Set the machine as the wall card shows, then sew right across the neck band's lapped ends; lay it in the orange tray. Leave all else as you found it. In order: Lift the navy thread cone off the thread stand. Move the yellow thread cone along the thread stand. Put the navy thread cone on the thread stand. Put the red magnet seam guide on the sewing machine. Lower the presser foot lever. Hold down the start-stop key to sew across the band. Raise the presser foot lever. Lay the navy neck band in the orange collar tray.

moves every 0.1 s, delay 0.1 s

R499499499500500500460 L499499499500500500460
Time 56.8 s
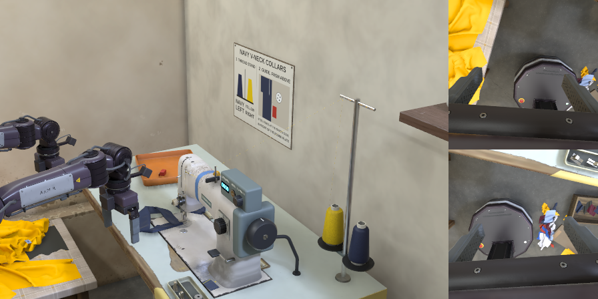C522 R430700599500600500571500429110e368647533 L361712683500600500570500429110e297646620

R498501496501500498460 L494501497502500499460
R495503492503500495460 L486503494505500498460
R491506484505499491500 L475504489510500497500
R488509475507499486469 L464506484515500495500
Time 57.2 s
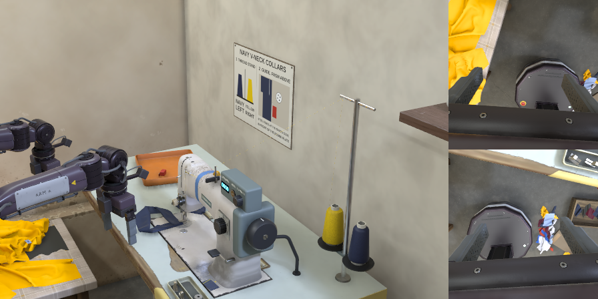C522 R429702597505600503571498429092e366647529 L357713681502600505571502429102e293647617

R486510470508499483500 L457508480518501494460
R485510470509499482500 L455508479519501493465
R488508472510499482500 L456508480519501493500
R492504472511498482500 L457507481518501494500
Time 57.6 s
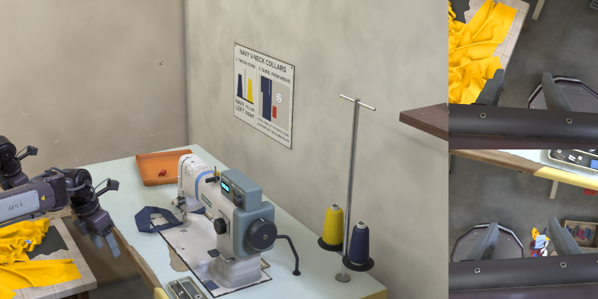C522 R423706584531594515570488429068e368638499 L338717673511594532571515431046e264641608

R503494474511497484500 L456501488518502493500
R515481479510496486500 L455493498517503492500
R524471489508496491500 L466483513510503493500
R532466499506496497500 L485474529501503495500
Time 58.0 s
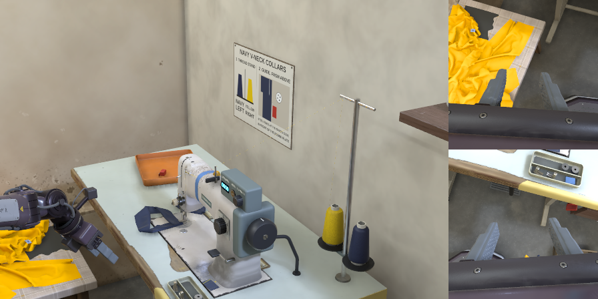C522 R426701573549581531570484431068e378622479 L319716669522582553571524433045e241627605

R536465507504496502500 L502471539495504496500
R537465510502497504500 L510471542492504498500
R536465510501497504500 L512471542490503499500
R535465509502496503500 L511470541490503499500
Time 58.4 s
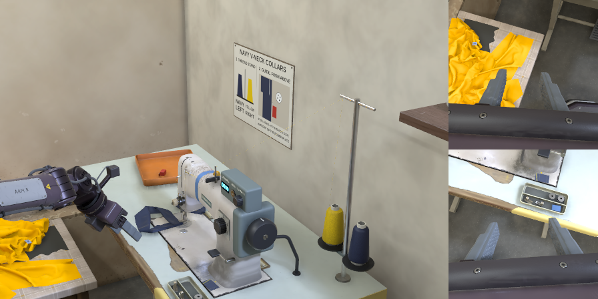C522 R442685576546580538574489434068e385615475 L320703686529584546568515428045e235621613

R534465507502496503500e525505513 L510470539490504499500
R534465507502496504500e534502515 L510471538490504500500
R534465507502497504500 L508475533491503500500
R533466507501497504500 L506481524493502499500
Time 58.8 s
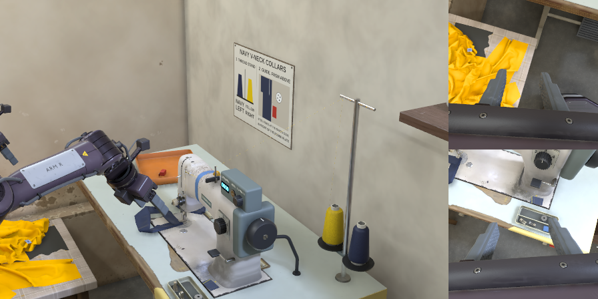C522 R458670580540581543578495438068e395617480 L325690703532589532564504423045e244628628

R528471505501497504500 L504488513
R520478503501498503500
R510487500
R502494499500499500500
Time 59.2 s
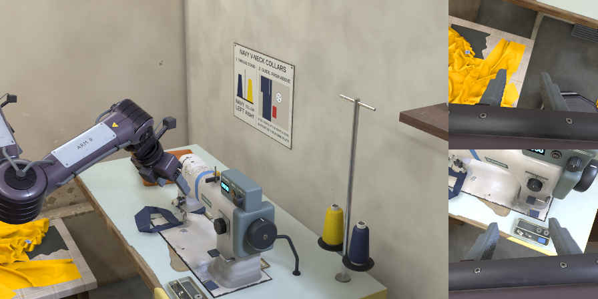C522 R469658583534582546580500440068e409614486 L327686709533590527563500422045e249630637

hold
L499500500499500500500
L500500501
hold
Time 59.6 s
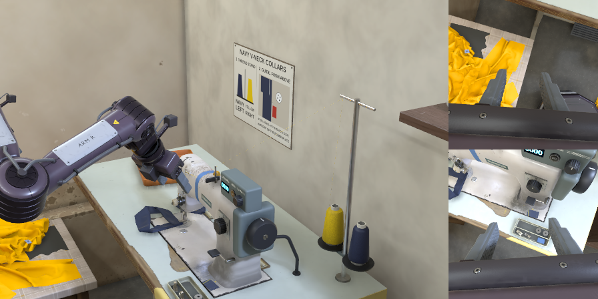C522 R470658583534582546581500441068e410613486 L327686708533591526563500422045e249630638

hold
hold
L498499499
R498499498 L498498498
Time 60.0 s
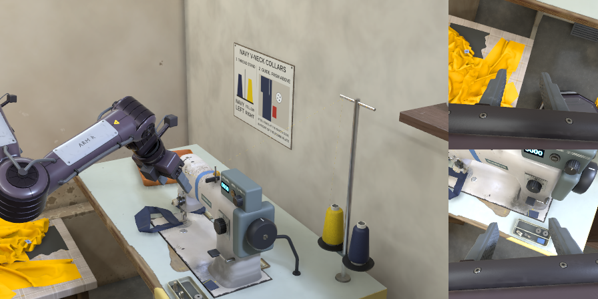C522 R470658583534582546581500441068e410613486 L327686709533591526563500422045e249630638

hold
hold
hold
B502499499
B508496497
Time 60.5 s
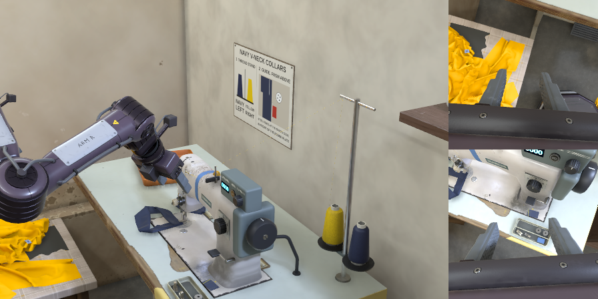C522 R469658583534582546581500441068e410613486 L326686708533591526563500422045e249630638

B516492494
B524488491
B532485489
L503500500 B538482486
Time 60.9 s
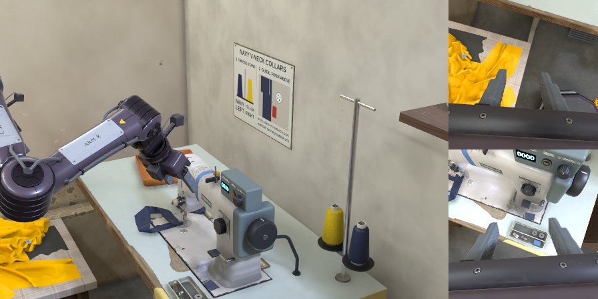C522 R475657582535582546580500440068e416613487 L335686710534590526562499421045e258630641

B543479484
B547477483
B550476482
B551475481
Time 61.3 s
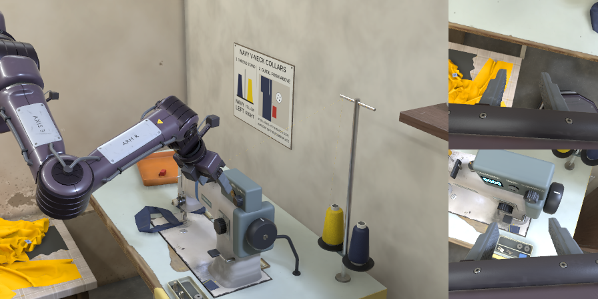C522 R497658582537582544577500436068e432613489 L363686716535591524558499418045e281630651

B551474481
B551475481
B549476482
R498499499 B545478483
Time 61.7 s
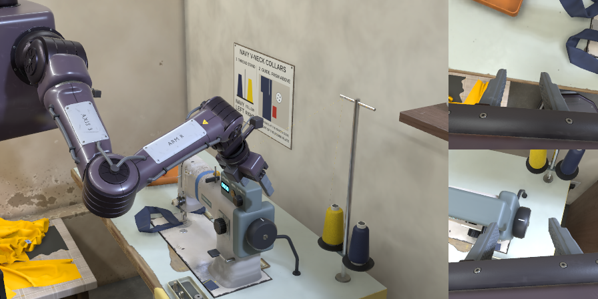C522 R522658579539582542573500431068e451613490 L396686721536591522553500415045e310630661

B540480485
B535483487
B529486490
B521490492
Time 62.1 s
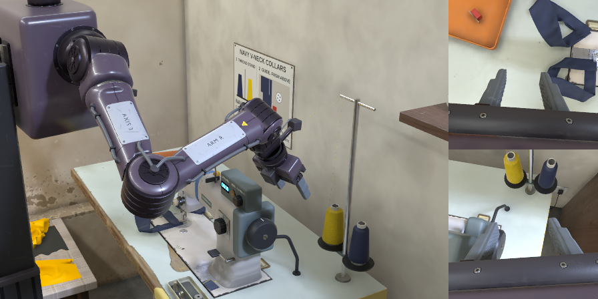C522 R543658575541582540570500428068e467613490 L423686724537591520549500413045e334630667

B513494495
B506498498
hold
hold
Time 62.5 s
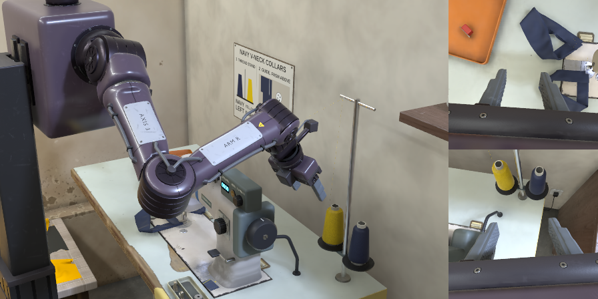C522 R550658574542582539568500427068e472613490 L433686724537591520547500412045e343629669

hold
hold
hold
hold
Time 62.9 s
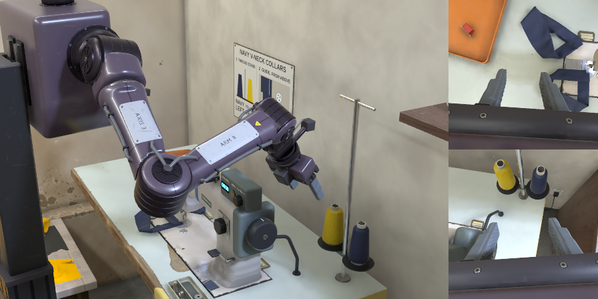C522 R549658574542582539568500427068e473613491 L432686724538591520547499412045e343630669

hold
hold
hold
hold
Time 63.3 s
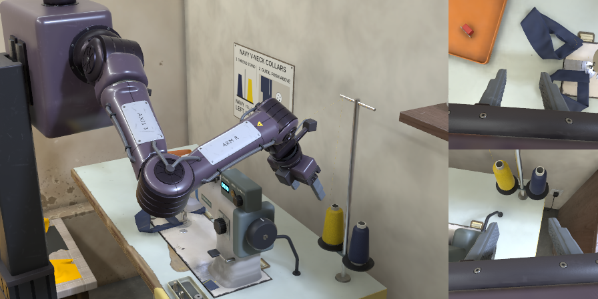C522 R549658574542582539568500427068e473613490 L432686724537591520547500412045e343630669

R500504500e502504501 L500504500e501505501
R500512499e501512501 L500512500e501512501
R499519499e500519501 L499519499e501518500
R499523500e499521501 L499523499e501521499
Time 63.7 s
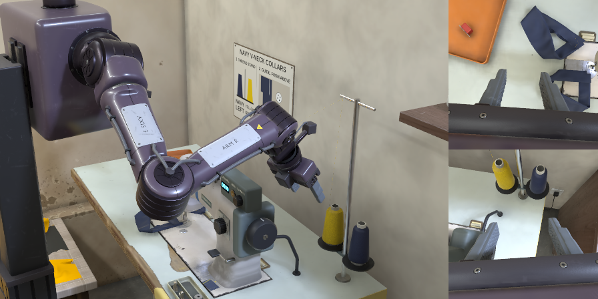C522 R549661574542582539568500427068e473616491 L432689725537591520548500412045e343632669

R499522500e500521501 L499523499e501520500
R499520499e500520500 L499521500e501520501
R499518499e501519500 L499518500e501520501
R498514499e503518500 L499514500e501519502
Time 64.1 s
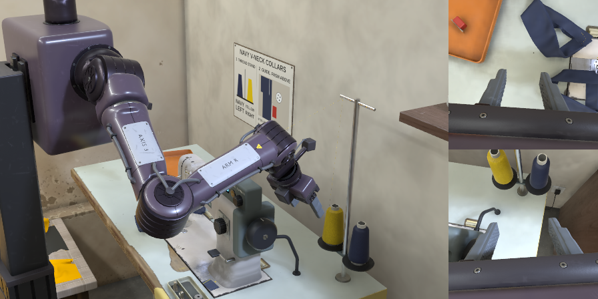C522 R549671574542582539568500427068e472625491 L432699725537591520547500412045e343641669

R499507500e504513500 L499508499e501515503
R499501500
R499499499 L499499500
hold
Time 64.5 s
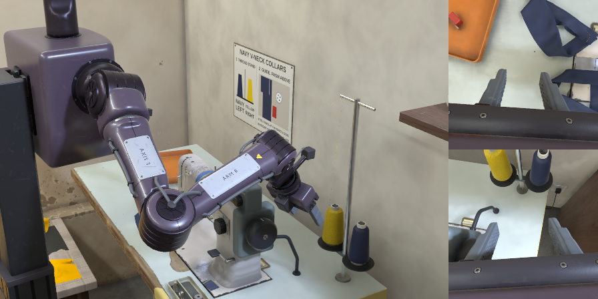C522 R549675574542582539568500427068e473631490 L432703724538591520547500412045e343647670

hold
R507503502500497500500
R516506506499494501500
R527510509498491501500
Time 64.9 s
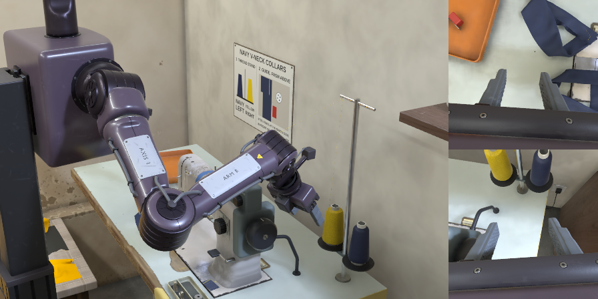C522 R550675575541582540570500428068e474630491 L432703724538591520547500412045e343647670

R536513512498487501500
R540514513498485502500
R540514514498485502500
R539514514498486501500
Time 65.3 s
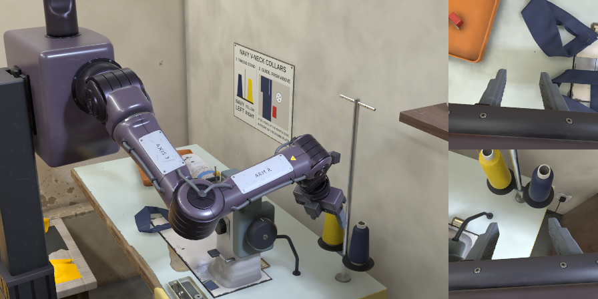C522 R566681580531584544582500442068e488630501 L432703725537591520547500412045e343647670

R537513513498486501500
R529509510498489501500
R519505507498493500500
R508502503
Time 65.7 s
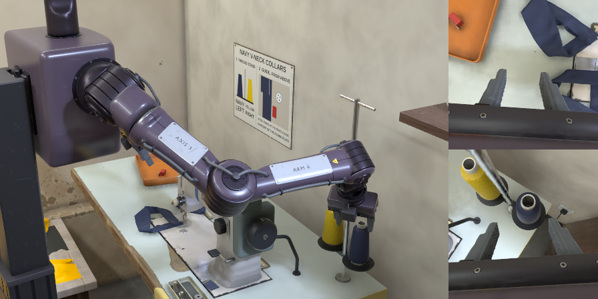C522 R582687585519586547592501460068e502627520 L432703725537591520547500412045e343647669

hold
hold
hold
hold
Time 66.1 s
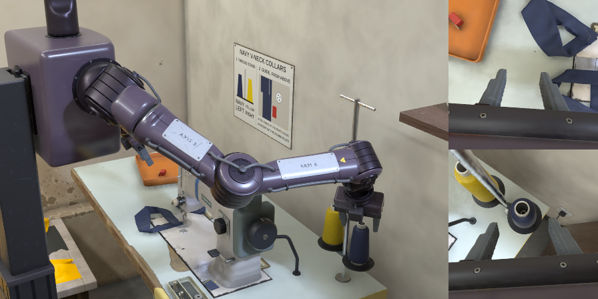C522 R584688586519587546593500463068e504626523 L432703724538591520547500412045e343647669

hold
R500499501
R500499501
hold
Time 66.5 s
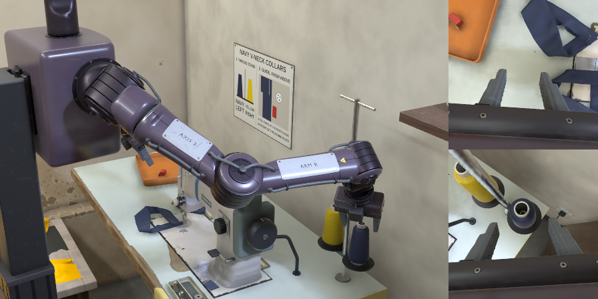C522 R585688587519587546593500462068e505626523 L432703725537591520547500412045e343647669

hold
R500508504
R502517508
R503522512500499500500
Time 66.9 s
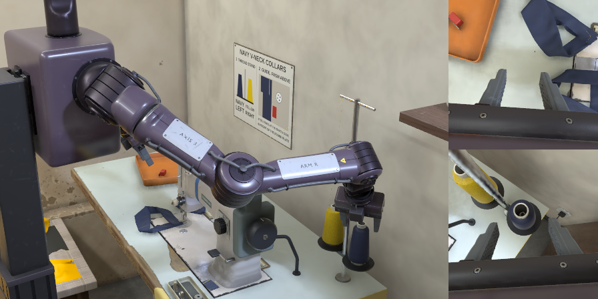C522 R585689587519587546593500462068e505626524 L432703724538591520547500412045e343647669

R504524514
R503523512
R502518509
R500509505
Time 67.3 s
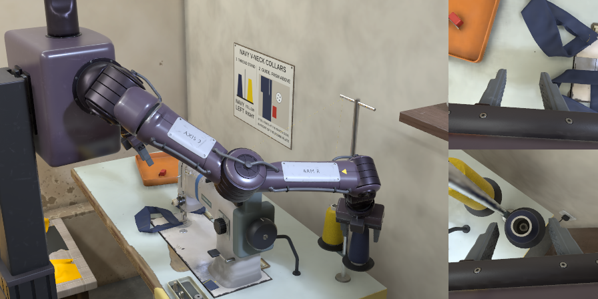C522 R587700593518587546593500463068e507628533 L432703725537591520547500412045e343647669

R499502501
hold
hold
hold
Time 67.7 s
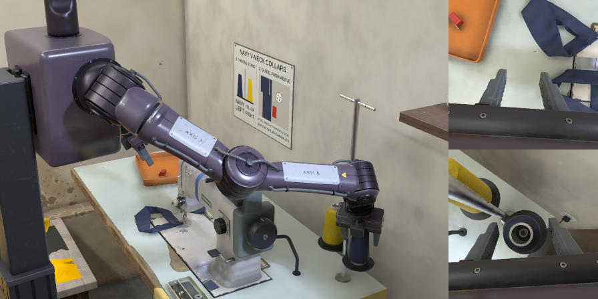C522 R588703594518587546593500463068e507628535 L432703724538591520547500412045e343647669

hold
hold
R498498499
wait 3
R499499499501500500460
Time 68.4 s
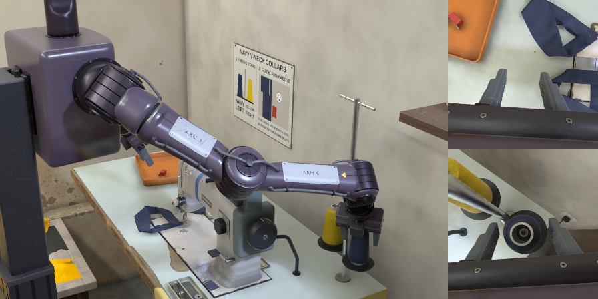C522 R588703594518587546593500463068e507628535 L432703725537591520547500412045e343647669

R499499500501500500460
R498499500500500500460
R498499500500500500460
R498499499500500500460
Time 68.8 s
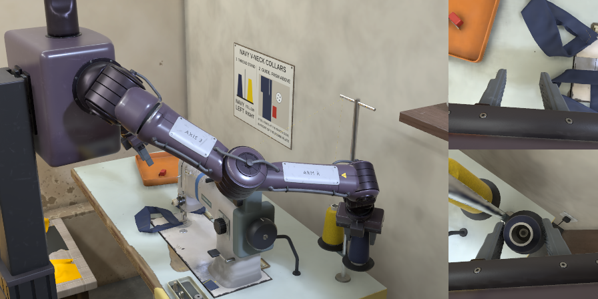C522 R588703594518586547593500463047e507628535 L432703725537591520547500412045e343647669

R498499499500500500490
R498499499500500500490
R499499499500500500490
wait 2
R498499500
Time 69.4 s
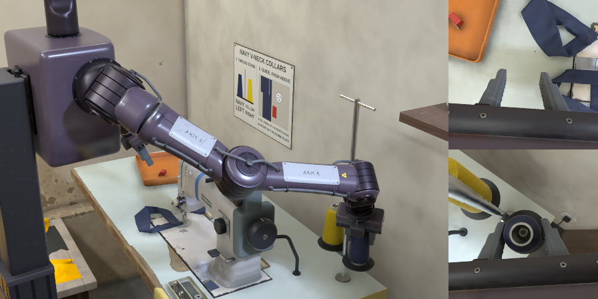C522 R588703594518587547593500463046e507628535 L432703725537591520547500412045e343647669

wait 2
R498489499
R499478499
R499467499
R498459500
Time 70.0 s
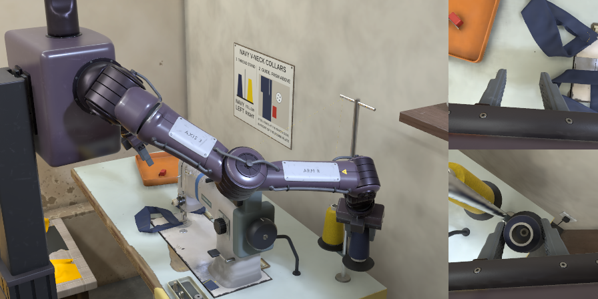C522 R588698594518587547593500463046e507627533 L432703725537591520547500412045e343647669

R496456499500501500500
R491460497500503500500
R478477490500506500500
R464493484500510500500
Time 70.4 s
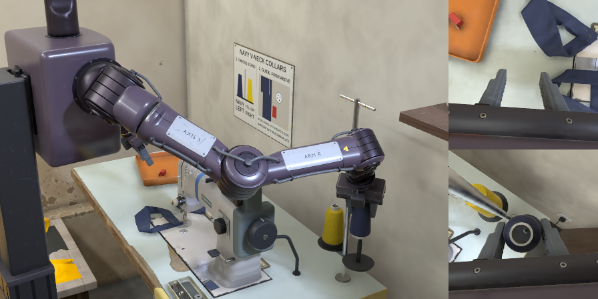C522 R586681594520587546592500461046e507624528 L432703725537591520547500412045e343647669

R456504481500512500500
R455510480500511500500e467513461
R462522484501509500500
R472536489501507500500
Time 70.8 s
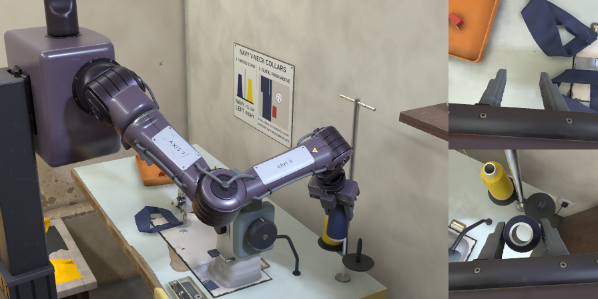C522 R569681586527587542584499446046e494630509 L432703724538591520547500412045e343647669

R485545494500505500500
R494549498
R498551499
R499550499
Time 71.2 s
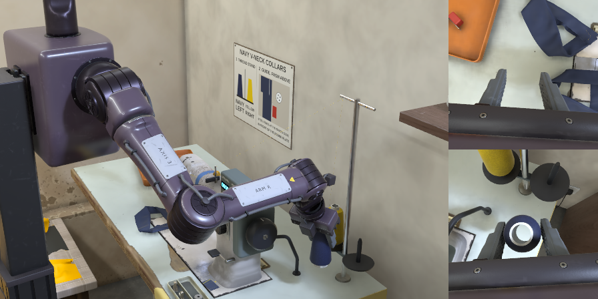C522 R561700583530587540580500440046e485636504 L432703725537591520548500412045e343647669

R498543499
R498534499
R499523499
R499514500
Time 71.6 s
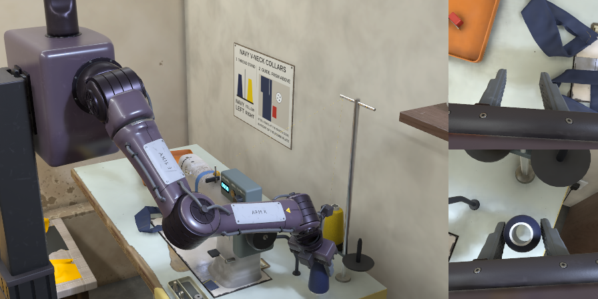C522 R561720583530587540580500440046e482641509 L432703725537591520547500412045e343647669

R499507500
hold
hold
hold
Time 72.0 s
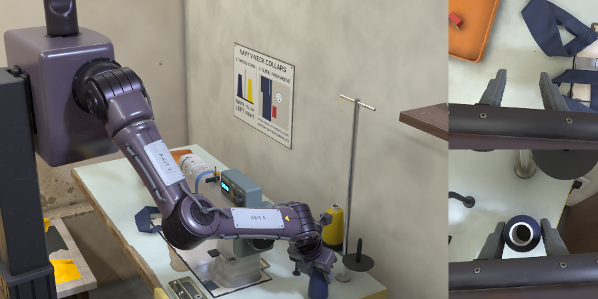C522 R561724583530586540580500440046e482643510 L432703725537591520547500412045e343647669

hold
hold
R500500499
hold
hold
R499500499500500500522
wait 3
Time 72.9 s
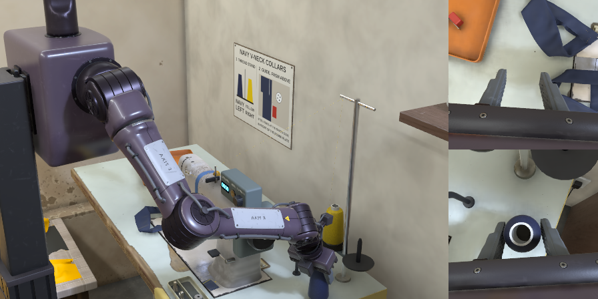C522 R561724583530586540580500440046e482643511 L432703725537591520547500412045e343647669

hold
hold
R499498500
R498491498
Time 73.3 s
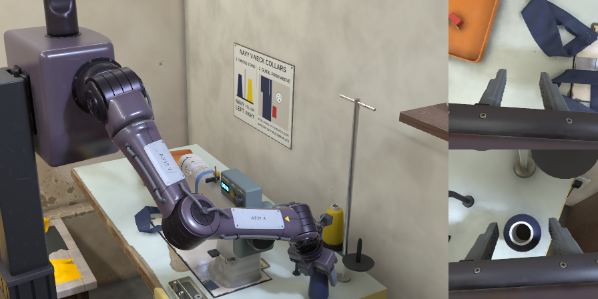C522 R561724583530587540580500440068e482643510 L432703725537591520547500412045e343647669

R496481495
R496467493500501500500
R497455494500502500500
R502450499500505500500
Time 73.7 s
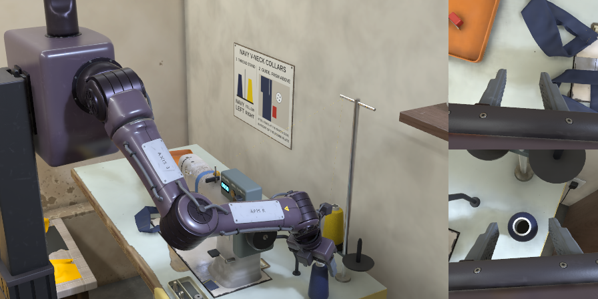C522 R560713581531587540579500439068e482640506 L432703725537591520547500412045e343647669

R509450506500508500500
R513451512500510501500
R513453516500512501500
R511463518500515500500
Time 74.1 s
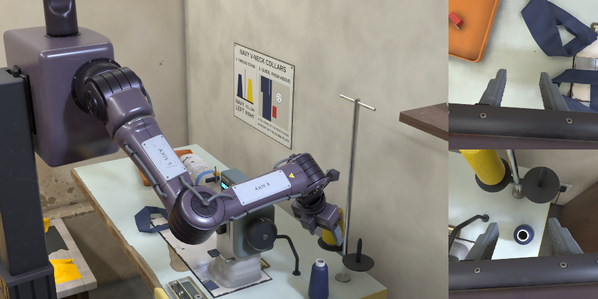C522 R564692584535587535571500429068e486636505 L432703724537591520547500412045e343647669

R508475520500517500500
R506484522500518500500
R505489522500518500500
R504494521500517500500
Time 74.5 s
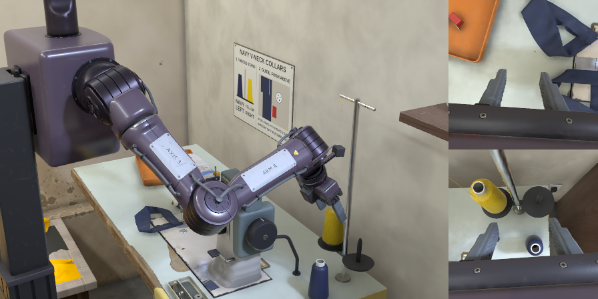C522 R568682593543587525550500413068e492638516 L432703725537591520547500412045e343647669

R503496521500517500500
R501499521500518499500
R500501520500518499500
R499504520500517500500
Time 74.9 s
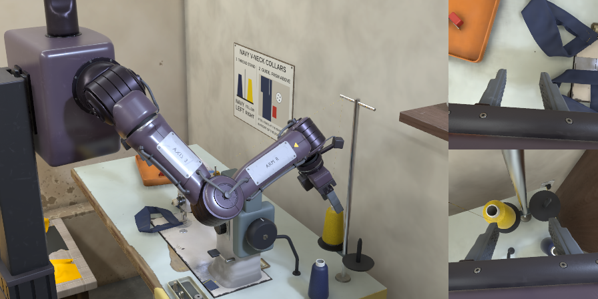C522 R570681603549587512524500403068e495641530 L432703725537591520547500412045e343647669

R499506520500517500500
R498509519500517500500
R497510518500518500500
R499517517500517500500
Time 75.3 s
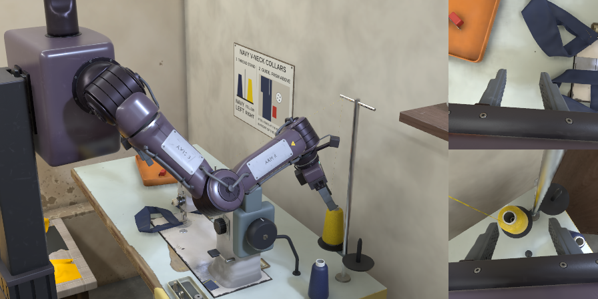C522 R570684612549587498497500400068e495643543 L432703725537591520548500412045e343647669

R504525514500514499500
R509529506500509499500
R512529499
R513525495
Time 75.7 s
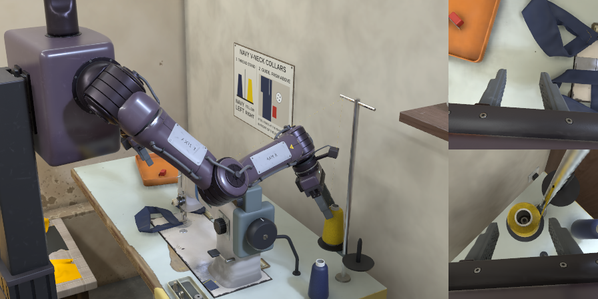C522 R572696618548587489479499402068e498640551 L432703725537591520548499412045e343647669

R511519494
R507510496
hold
hold
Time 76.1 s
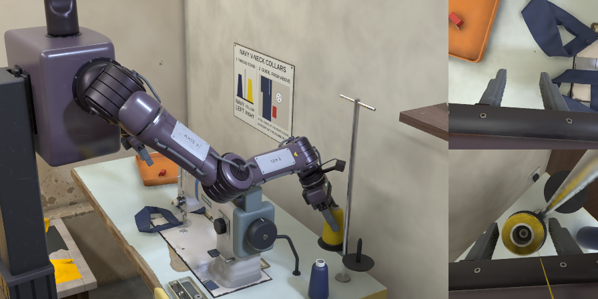C522 R576703616549587489479499402068e500638552 L432703725538591520547500412045e343647669

hold
R499500498501500500460
R499500498500500500460
R499499499500500500460
hold
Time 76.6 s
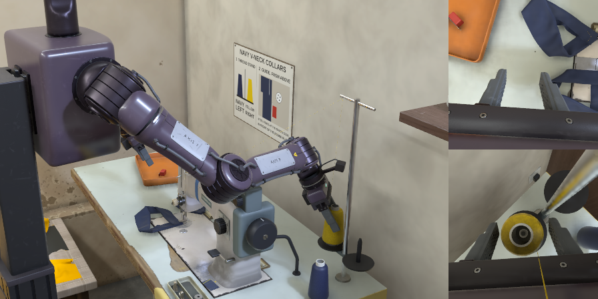C522 R576703616549587489479500402068e500638551 L432703725538591520547499412045e343647669

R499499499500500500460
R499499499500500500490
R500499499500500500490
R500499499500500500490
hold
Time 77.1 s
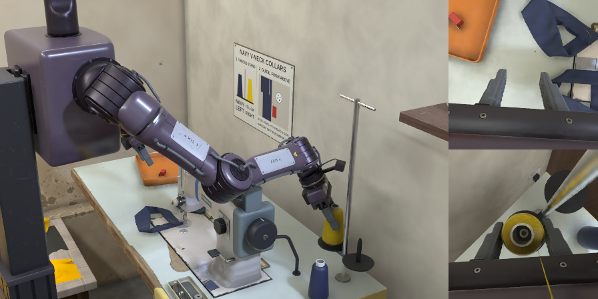C522 R576703616549587489480499402052e500638552 L432703725538591520547499412045e343647669

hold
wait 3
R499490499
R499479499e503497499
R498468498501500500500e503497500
